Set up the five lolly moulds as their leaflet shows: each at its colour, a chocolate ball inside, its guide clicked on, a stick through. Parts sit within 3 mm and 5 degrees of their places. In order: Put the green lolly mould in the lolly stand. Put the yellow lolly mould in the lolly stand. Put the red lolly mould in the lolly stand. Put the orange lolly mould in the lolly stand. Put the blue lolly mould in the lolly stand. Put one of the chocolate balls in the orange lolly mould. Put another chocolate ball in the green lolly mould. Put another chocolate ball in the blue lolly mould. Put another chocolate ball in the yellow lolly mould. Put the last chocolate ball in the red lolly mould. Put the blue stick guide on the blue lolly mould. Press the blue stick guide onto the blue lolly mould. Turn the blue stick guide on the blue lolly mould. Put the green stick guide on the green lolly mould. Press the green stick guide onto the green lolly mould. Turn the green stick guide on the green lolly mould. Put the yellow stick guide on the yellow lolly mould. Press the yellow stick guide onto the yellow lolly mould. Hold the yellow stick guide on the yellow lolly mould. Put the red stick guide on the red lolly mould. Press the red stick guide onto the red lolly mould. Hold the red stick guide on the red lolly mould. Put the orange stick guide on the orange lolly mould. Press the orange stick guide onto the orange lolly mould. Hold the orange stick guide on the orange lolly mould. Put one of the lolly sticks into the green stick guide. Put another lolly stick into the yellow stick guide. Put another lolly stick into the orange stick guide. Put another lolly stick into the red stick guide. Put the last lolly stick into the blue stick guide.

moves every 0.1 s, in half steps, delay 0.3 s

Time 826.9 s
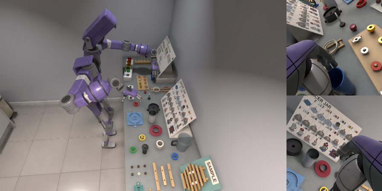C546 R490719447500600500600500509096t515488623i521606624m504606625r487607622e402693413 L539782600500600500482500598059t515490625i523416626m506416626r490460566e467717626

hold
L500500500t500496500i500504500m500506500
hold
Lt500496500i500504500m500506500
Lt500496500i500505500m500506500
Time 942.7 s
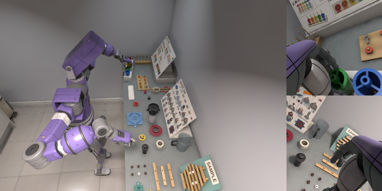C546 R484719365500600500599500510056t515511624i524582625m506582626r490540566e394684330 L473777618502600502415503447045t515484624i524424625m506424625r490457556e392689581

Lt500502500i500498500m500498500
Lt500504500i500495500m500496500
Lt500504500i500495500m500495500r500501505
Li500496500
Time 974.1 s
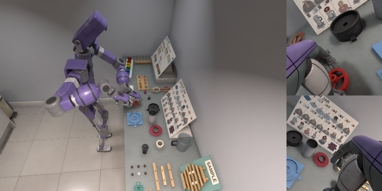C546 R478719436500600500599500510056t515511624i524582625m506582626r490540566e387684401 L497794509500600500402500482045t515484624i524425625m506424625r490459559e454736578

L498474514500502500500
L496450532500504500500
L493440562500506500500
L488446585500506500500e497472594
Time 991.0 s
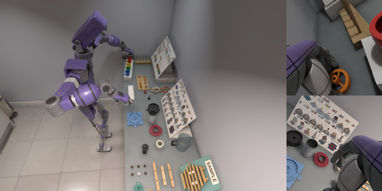C546 R478719436500600500599500510056t515511624i524582625m506582626r490540566e387684401 L473797694500600500404500473059t515491624i524416626m506416626r490460566e404709648

Lt500497500i500503500m500503500
Lt500495500i500505500m500505500
Lt500495500m500505500
Lt500496500i500505500m500506500
Lt500496500i500505500m500506500
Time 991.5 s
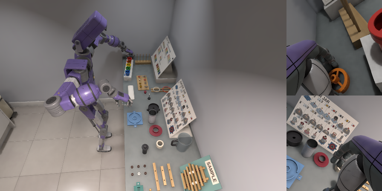C546 R478719436500600500599500510056t515511624i524582625m506582626r490540566e387684401 L473798694500600500404500473058t515490624i524417626m506416626r490460566e404709648

Lt500501500i500506500m500506500
Lt500498500i500501500m500501499
Lt500490499i499502499m500503498r500500499
Lt501484498i499504499m500504498r500500497
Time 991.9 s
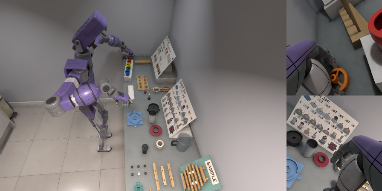C546 R478719436500600500599500510056t515511624i524582625m506582626r490540566e387684401 L473798694500600500404500473047t515486625i524423626m506423626r490460566e404709648

Lt501484498i499506499m500506499
L500498500t501485498i499508499m500508499r500500497
L500492500r500500497
L500486500
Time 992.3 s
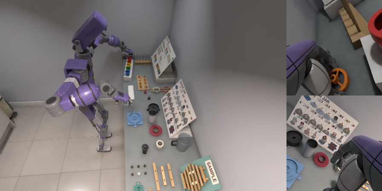C546 R478719436500600500599500510056t515511624i524582625m506582626r490540566e387684401 L473798694500600500404500473046t515485624i524424625m506424625r490460564e404709648

L500478500r500499497
L500474500
L500480500
Lt501485498r500499498
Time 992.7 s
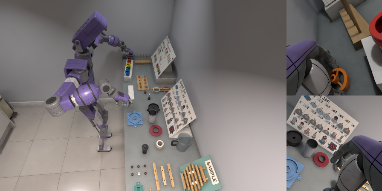C546 R478719436500600500599500510056t515511624i524582625m506582626r490540566e387684401 L473796694500600500404500473045t515484624i524424625m506424626r490460560e403708648

hold
hold
L500472498500498500500r500499499
L499442492500494500500
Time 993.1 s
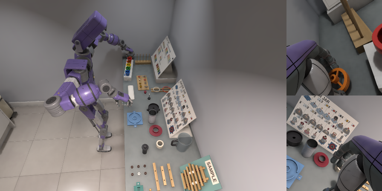C546 R478719436500600500599500510056t515511624i524582625m506582626r490540566e387684401 L473793693500600500404500473045t515484624i524424625m506424626r490459558e402705649

L496414481500488500500
L496406463500486502500
L496408443500486502500
L494420427500486500500
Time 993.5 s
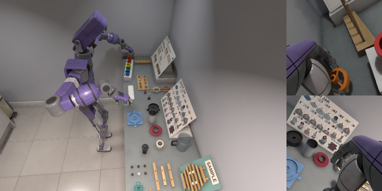C546 R478719436500600500599500510056t515511624i524582625m506582626r490540566e387684401 L473787693500600500404500472045t515484624i524424625m506424626r490457556e399701650

L496436411500486500500
L500454399498484500500
L510478392498482500500
L518494397500482502500
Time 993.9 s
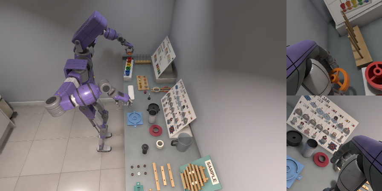C546 R478719436500600500599500510056t515511624i524582625m506582626r490540566e387684401 L472769683499600501407500463045t515484624i524424625m506424626r490457556e386690652

L515488407500484502500
L506474426498488500500
L498480447498490500500
L496498463500492500500
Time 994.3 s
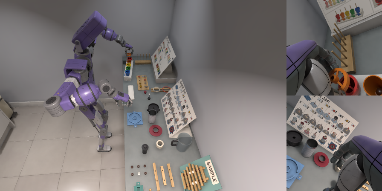C546 R478719436500600500599500510056t515511624i524582625m506582626r490540566e387684401 L473763662499600501412500452045t515484624i524424625m506424626r490457556e382687651

L498508480
hold
L500502500498500502500
hold
